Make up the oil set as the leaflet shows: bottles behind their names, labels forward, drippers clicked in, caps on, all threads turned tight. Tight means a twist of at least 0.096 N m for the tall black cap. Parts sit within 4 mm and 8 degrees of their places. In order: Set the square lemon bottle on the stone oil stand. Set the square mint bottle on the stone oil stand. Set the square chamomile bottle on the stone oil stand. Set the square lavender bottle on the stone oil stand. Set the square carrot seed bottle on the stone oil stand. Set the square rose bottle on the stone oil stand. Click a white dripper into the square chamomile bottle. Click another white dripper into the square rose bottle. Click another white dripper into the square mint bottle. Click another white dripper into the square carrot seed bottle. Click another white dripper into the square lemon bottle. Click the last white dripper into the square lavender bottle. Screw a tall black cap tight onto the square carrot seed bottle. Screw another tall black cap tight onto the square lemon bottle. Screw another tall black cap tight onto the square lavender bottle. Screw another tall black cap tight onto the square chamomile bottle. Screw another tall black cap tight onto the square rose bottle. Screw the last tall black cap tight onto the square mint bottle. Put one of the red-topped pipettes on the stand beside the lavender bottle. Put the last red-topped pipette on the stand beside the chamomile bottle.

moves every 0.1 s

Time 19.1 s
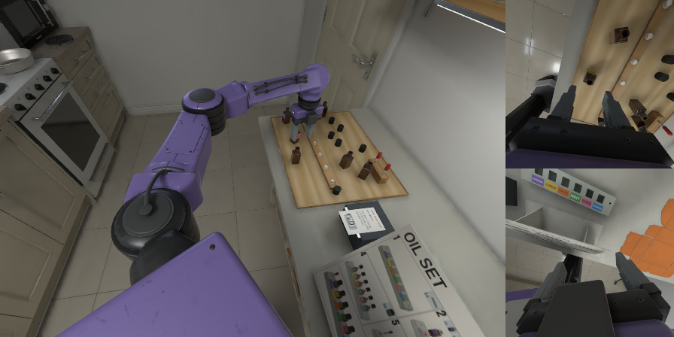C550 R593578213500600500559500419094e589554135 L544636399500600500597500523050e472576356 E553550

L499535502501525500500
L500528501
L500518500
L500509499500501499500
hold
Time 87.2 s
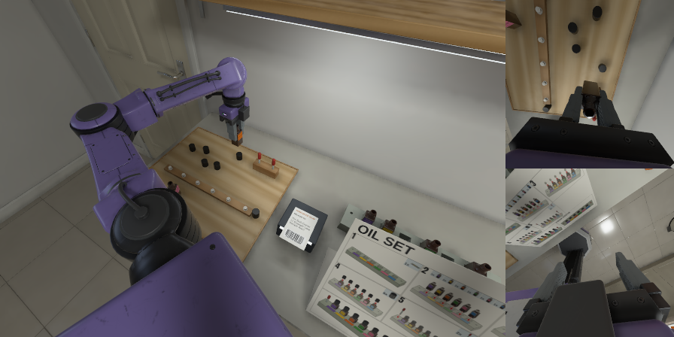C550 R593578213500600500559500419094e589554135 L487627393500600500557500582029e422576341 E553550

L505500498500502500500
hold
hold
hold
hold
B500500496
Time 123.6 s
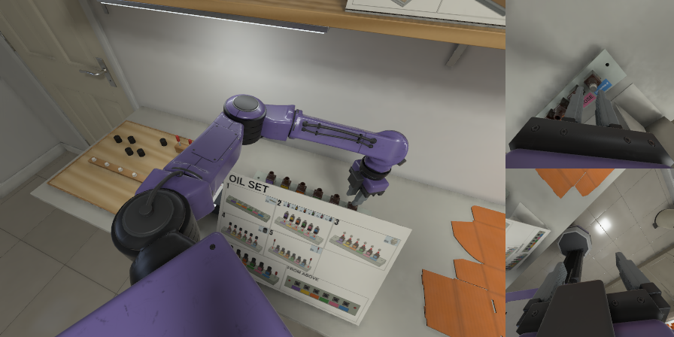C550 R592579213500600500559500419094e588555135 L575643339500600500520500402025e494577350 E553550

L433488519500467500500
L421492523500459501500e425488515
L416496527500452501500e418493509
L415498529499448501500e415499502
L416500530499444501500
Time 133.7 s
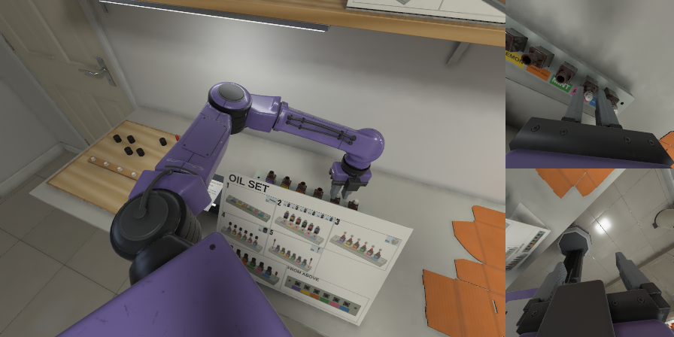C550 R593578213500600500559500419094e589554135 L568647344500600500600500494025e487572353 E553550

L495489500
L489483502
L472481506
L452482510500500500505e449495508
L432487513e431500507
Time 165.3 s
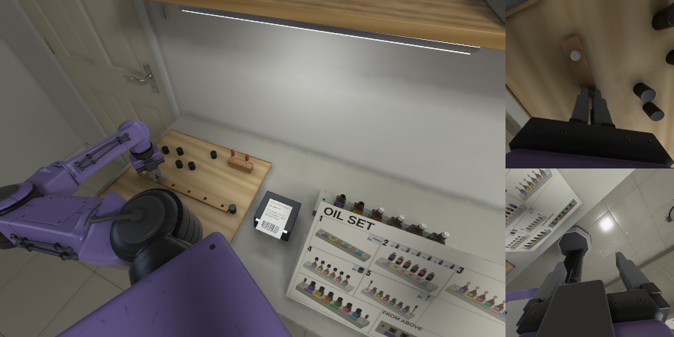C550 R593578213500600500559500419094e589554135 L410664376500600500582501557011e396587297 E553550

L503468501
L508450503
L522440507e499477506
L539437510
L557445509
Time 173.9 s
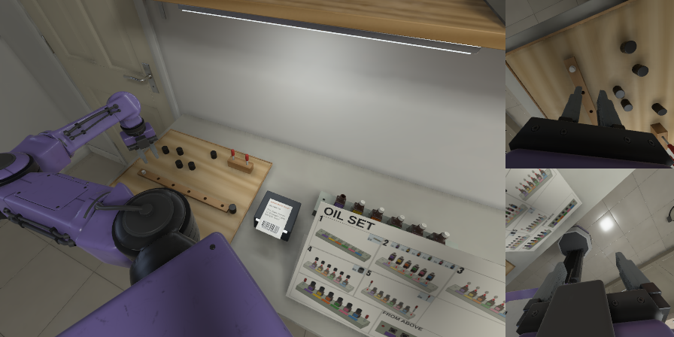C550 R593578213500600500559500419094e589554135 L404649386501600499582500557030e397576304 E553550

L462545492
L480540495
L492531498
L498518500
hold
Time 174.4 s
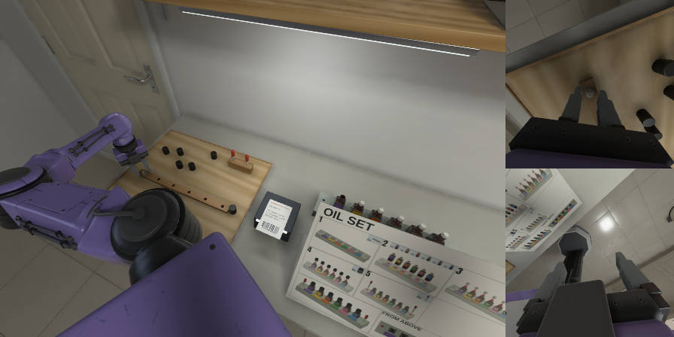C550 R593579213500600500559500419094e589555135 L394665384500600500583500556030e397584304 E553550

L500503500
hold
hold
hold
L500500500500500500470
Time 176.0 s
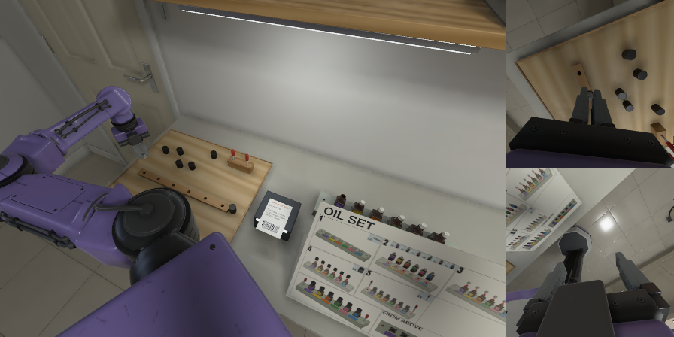C550 R593578213500600500559500419094e589554136 L404641387500600501582500557011e397574304 E553550

L584474491
L588486482
L588494474
L588498470
L588500468
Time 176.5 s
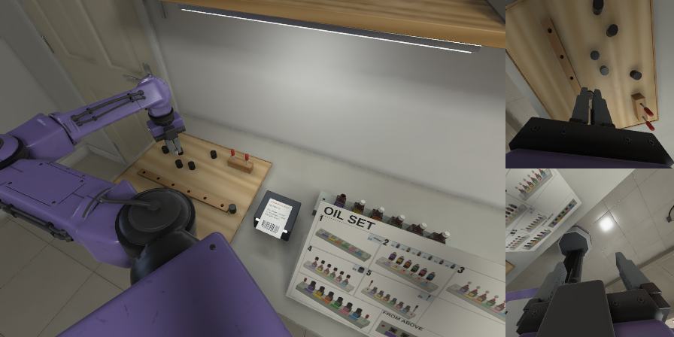C550 R593577213500600500559500419094e589554136 L438633380499600501582500557011e398567307 E553550

L588500468
L588501469
L588500471
L589501472
L589500474
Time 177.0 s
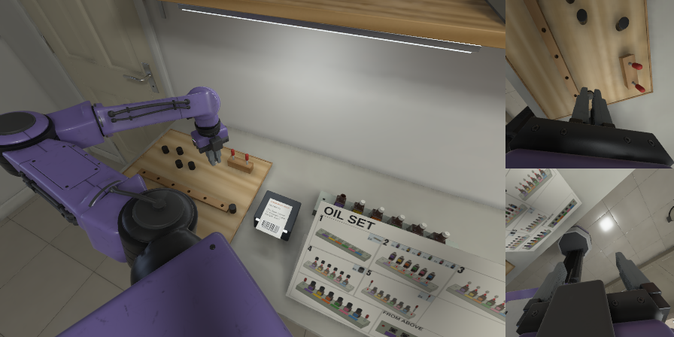C550 R593577213500600500559500419094e589554136 L473633368499600500582501557011e405566321 E553550

L590500475
L590500477
L590500478
L590500479
L590500479
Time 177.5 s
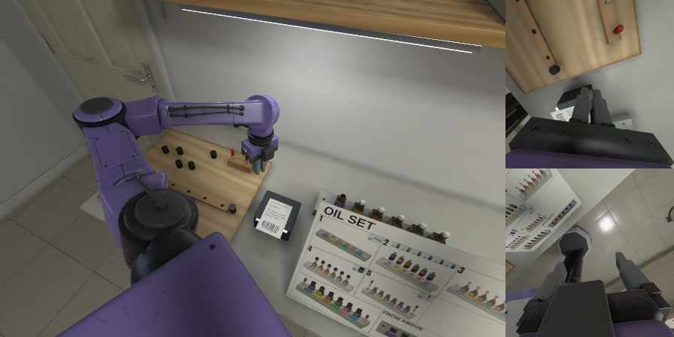C550 R592577213500600500559500419094e589554135 L508634359499600500582501557011e426574344 E553550

L590500479
L590500479
L590500480
L589500480
L588502481e589512501
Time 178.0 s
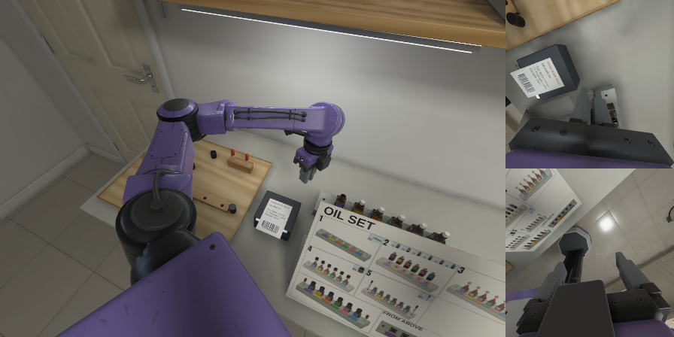C550 R592577213500600500559500419094e589554135 L544634350499600499582501557011e461582356 E553550

L582506482
L571511484
L553516489
L532519494
L514517498
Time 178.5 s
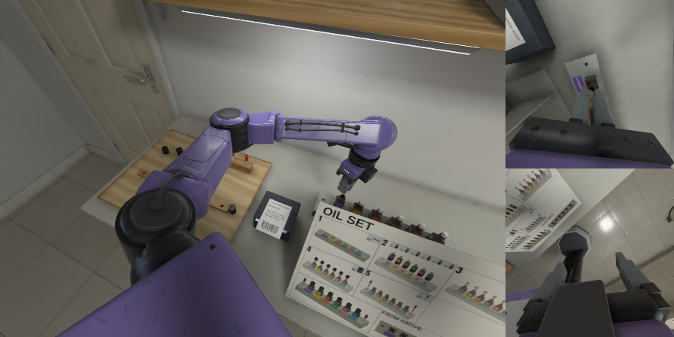C550 R592578213500600500559500419094e589554135 L570639344499600500582501557011e487587352 E553550

L504512501
hold
hold
hold
hold
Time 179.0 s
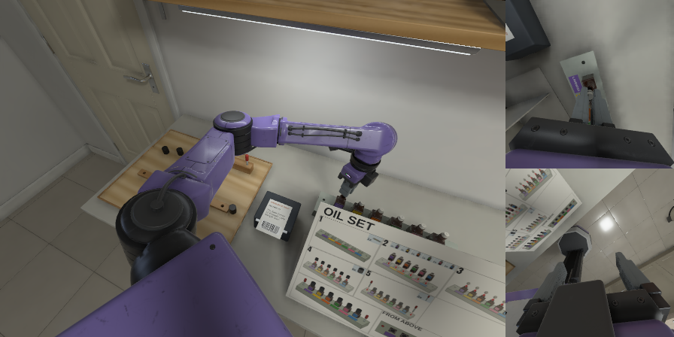C550 R592578213500600500559500419094e589554135 L572642344500600500582500557011e488588352 E553550

hold
hold
hold
L499499501
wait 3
L500501500
L500506499
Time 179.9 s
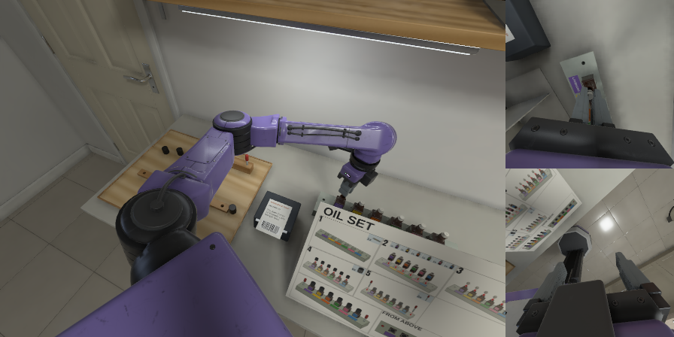C550 R592578213500600500559500419094e589554135 L572642344500600500582500557011e488588352 E553550

L500511498
L500517498
L500519499
L500520500
L500519500
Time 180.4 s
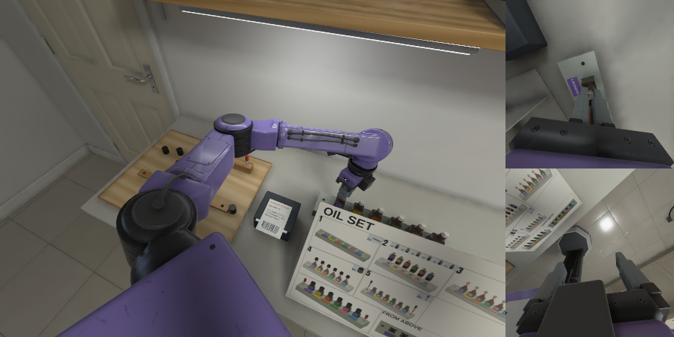C550 R593578213500600500559500419094e589554136 L572647344500600500582500557011e488590351 E553550

L499518500
L499516500
hold
hold
hold
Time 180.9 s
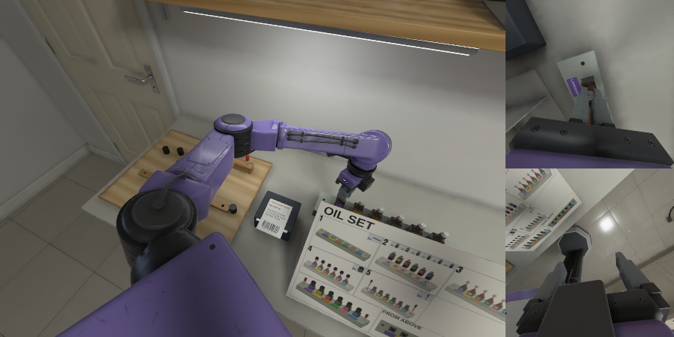C550 R593578213500600500559500419094e590555136 L573647344501600501582499557011e489590352 E553550

hold
L499507501
L499501501499500501514
L499500501
hold
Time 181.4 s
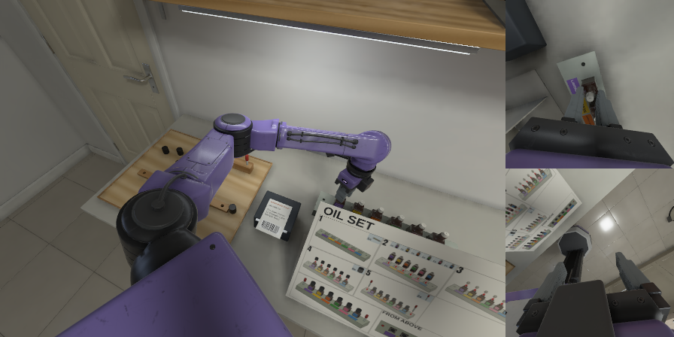C550 R592578213500600500559500419094e589554135 L572648344500600500582500557025e488590351 E553550

hold
L499496499
L497490500500499500500
L491483504500497500500e491494504
L474480512500491500500e473490509
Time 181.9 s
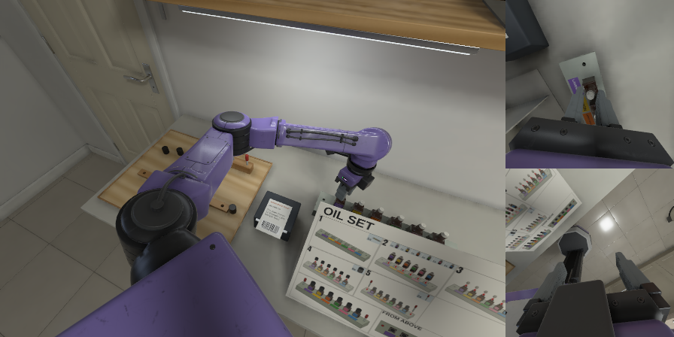C550 R592578213500600500559500419094e589554135 L571645344500600500582500558025e487588352 E553550

L454482520500485500517e455491511
L434487527500478500500e436488511
L422491532500473501500e424486507
L416496535499468501500e419486500
L415498536499465501500e417487492
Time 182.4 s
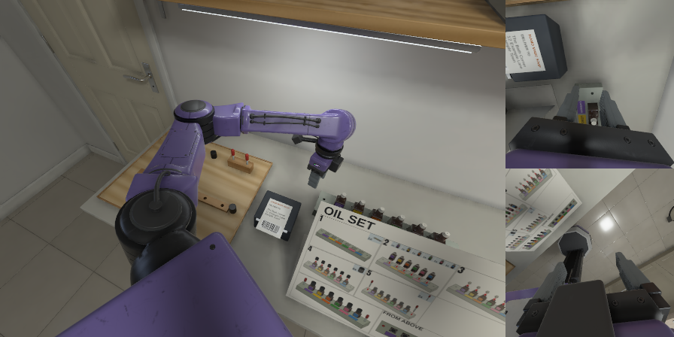C550 R593577213500600500559500419094e589554135 L547639355501600501562499579042e463583356 E553550

L415499536499462501500
L415500535500460501500
L414500535500459501500
L414500535500458501500
L414500536499456501500
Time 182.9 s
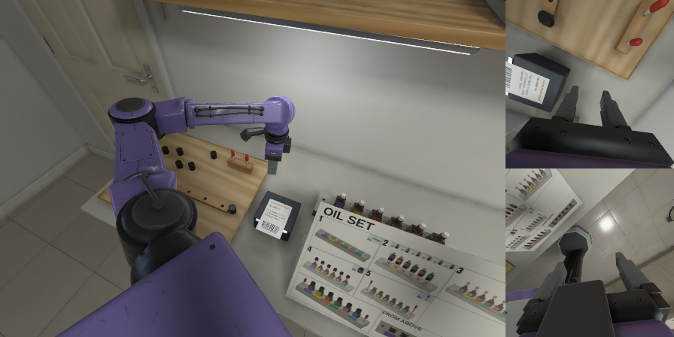C550 R593578213500600500559500419094e589554135 L513639369500600500512500599042e432577348 E553550

L414500536499456500500
L415500536499455500500
L415500535500455501500
L415500535500455501500
L415500535500456501500
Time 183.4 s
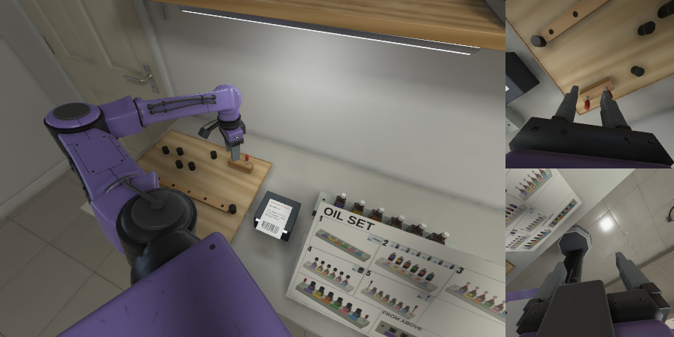C550 R593578213500600500559500419094e589554135 L480639384500600500452500588042e414571334 E553550

L415500536500457501500e480487474
L415500536500458501500e485490479
L415500536500459501500e490492485
L415500536501460500500
L415502535501462500500
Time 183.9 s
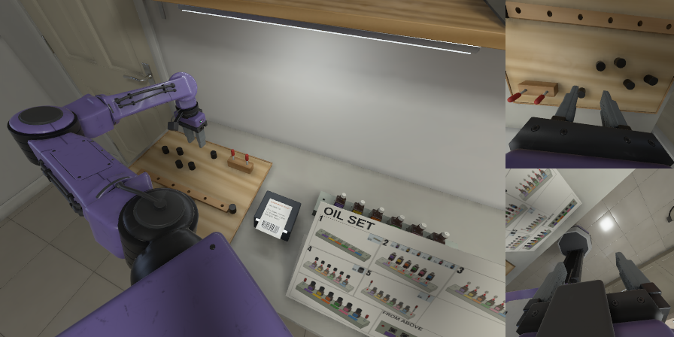C550 R593578213500600500559500419094e589554135 L446639399500600499411501546042e408567326 E553550

L415504535501464501500
L417512534500466501500
L423522533500470501500
L439534526500475501500
L457541519501482501500
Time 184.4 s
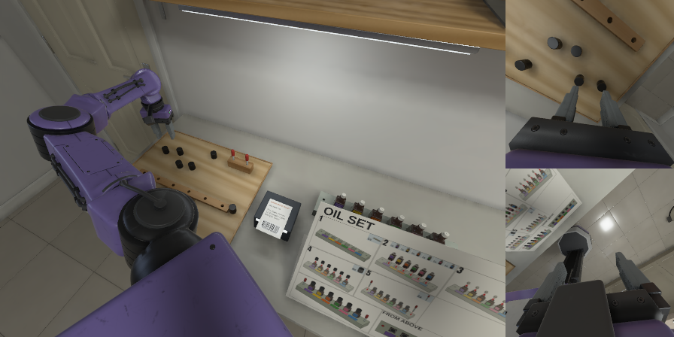C550 R593578213500600500559500419094e589554135 L414645412501600499400501502042e412570331 E553550

L476539511501489501500
L488531506
L496519502
hold
L501504500
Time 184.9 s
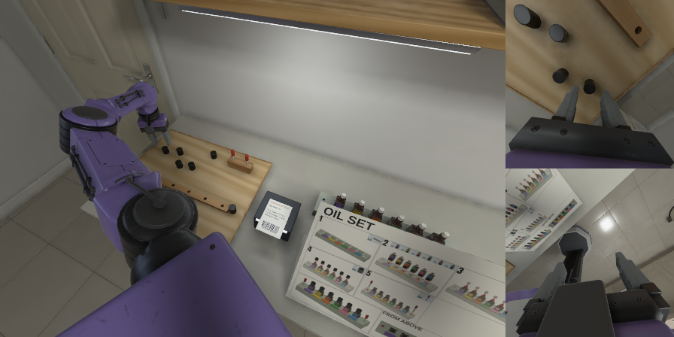C550 R592578213500600500559500419094e589554135 L407657415500600500400500492042e416574336 E553550

hold
hold
hold
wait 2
L501500499
hold
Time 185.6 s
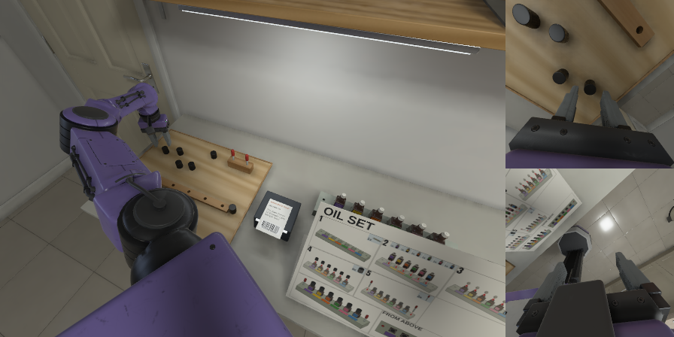C550 R593578213500600500559500419094e589554135 L408657415500600500400500492042e416574336 E553550

hold
hold
L500505499
L500512499
L500519499
L500522499
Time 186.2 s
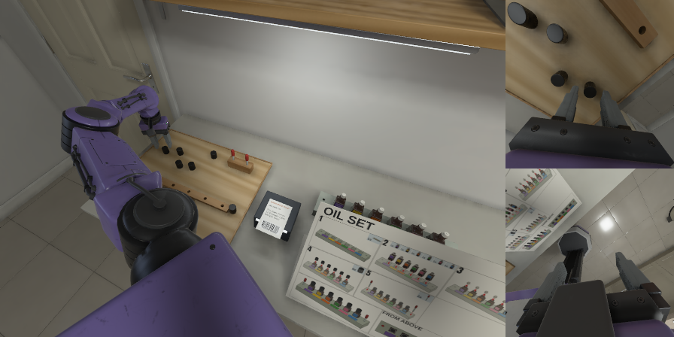C550 R593578213500600500559500419094e589554135 L408660415500600500400500492042e417575337 E553550

L500520500
L500516500
hold
hold
hold
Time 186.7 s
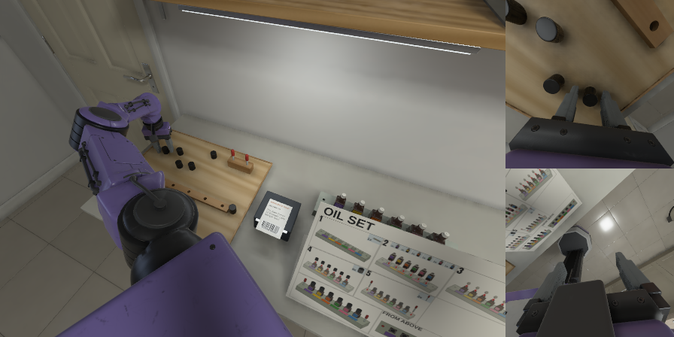C550 R593578213500600500559500419094e589554135 L408666414500600500400500492042e419577339 E553550

hold
L500501500500500500472
hold
hold
L500500500
L500498500
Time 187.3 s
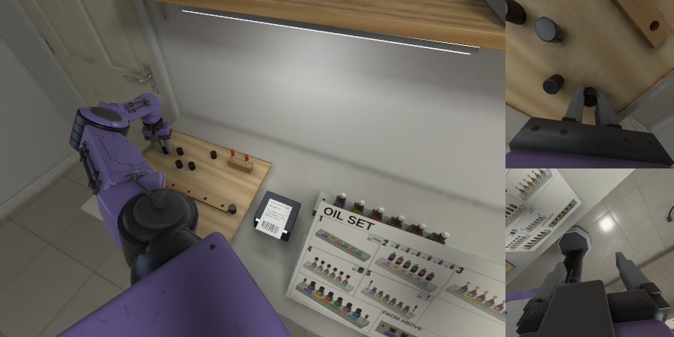C550 R592578213500600500559500419094e589554135 L408666415500600500400500492024e419577339 E553550

L500490499
L502477499500502500500
L506459497500510500500
L513443494500521500500
L526434488500533500500
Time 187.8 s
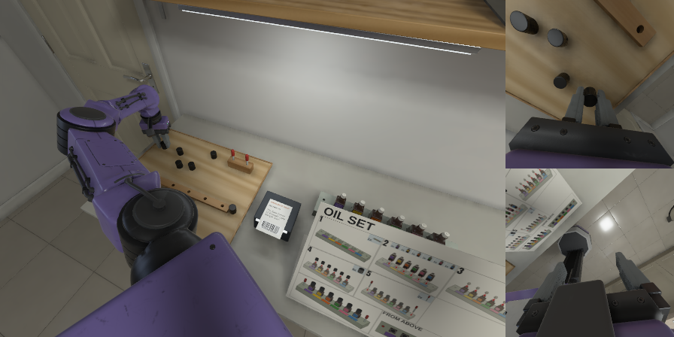C550 R593578213500600500559500419094e589554135 L410656414500600500400500501024e415573334 E553550

L539433483500542500500
L554443476500550500500
L565457472500555500500
L574473468499559500500
L579485466499562500500
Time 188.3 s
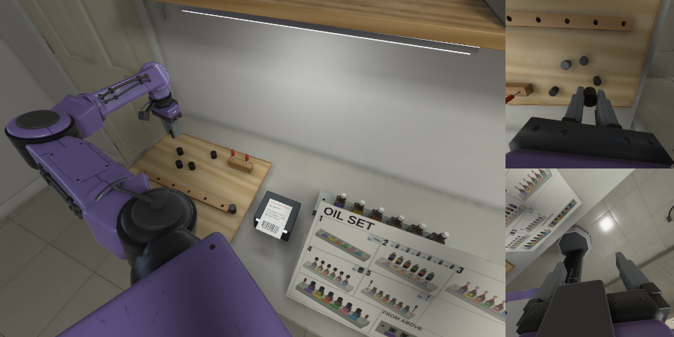C550 R593578213500600500559500419094e589554136 L430635405500600501422499562024e407569325 E553550

L581494465499564500500
L581498464499565500500
L581500464499565500500
L582500463499564500500
L582500464499562499500
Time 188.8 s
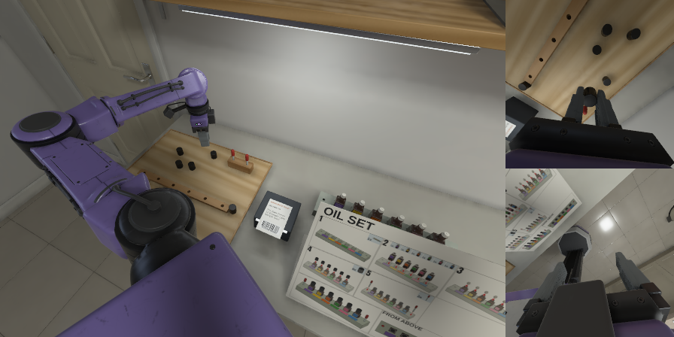C550 R593578213500600500559500419094e589554135 L462633391499600501499499600024e408571327 E553550

L582500464499560499500
L582500464499556499500
L582500464500552500500
L582500464500545500500
L582500464500537500500
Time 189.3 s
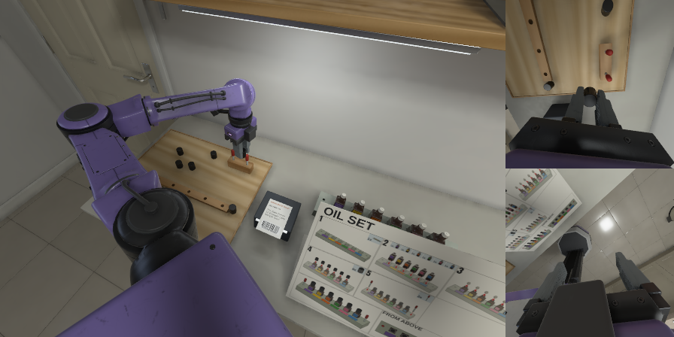C550 R593578213500600500559500419094e589554135 L495633376499600500569500573024e420574339 E553550

L583500463500524499500
L583500463
L583500463e566509530
L583500463e574508527
L584500463e579508521
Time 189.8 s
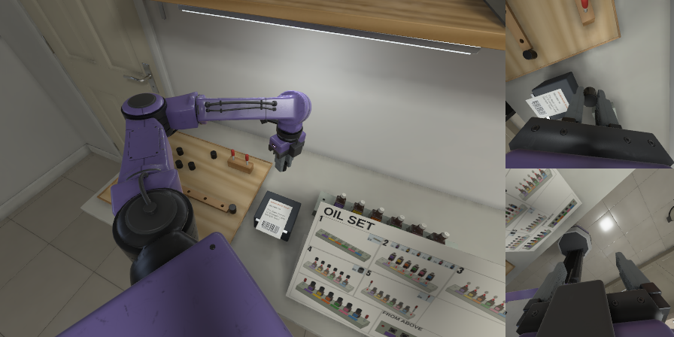C550 R592578213500600500559500419094e589554135 L528633361499600500583500556024e444577353 E553550

L584499463e580506514
L584499463e582504507
L584500463e583503499
L584500463e584502491
L584500464e585503482
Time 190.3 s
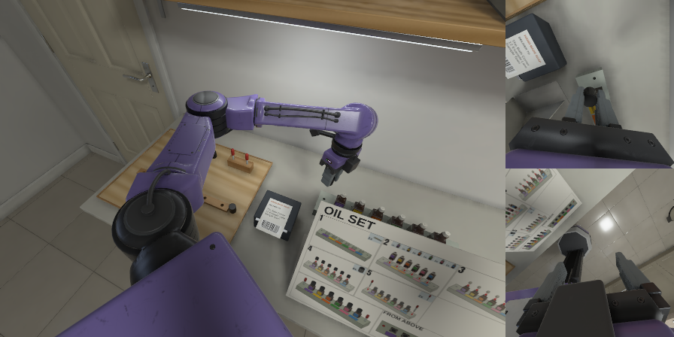C550 R593577213500600500559500419094e589554135 L561632346499600500583501556024e478578355 E553550

L583502464500499499500e583504474
L580505465e579504467
L571510469e569506464
L558514474
L539518483
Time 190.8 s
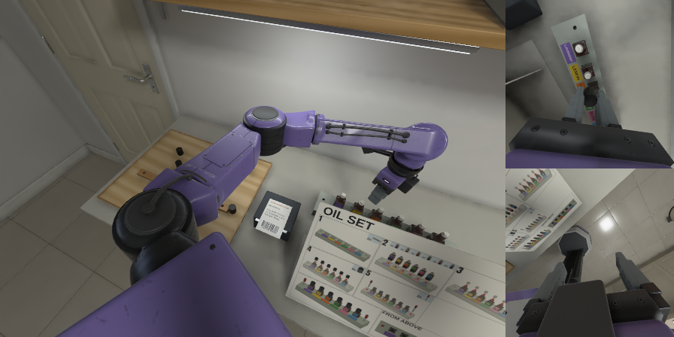C550 R592578213500600500559500419094e589554136 L591635333499600500583501556024e508580343 E553550

L521519492
L508515498
hold
hold
hold
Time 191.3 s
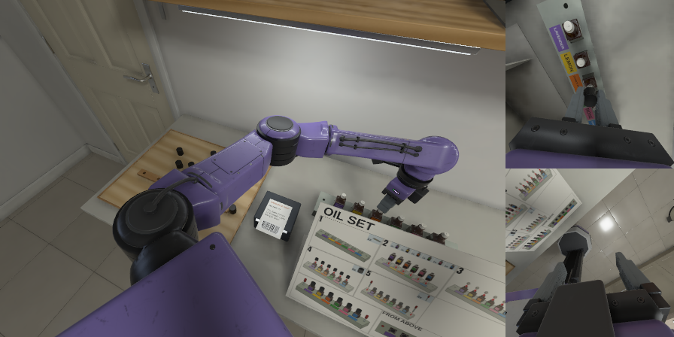C550 R593578213500600500559500419094e589554135 L597641330500600500582500557024e513583338 E553550

hold
hold
hold
L499500502
hold
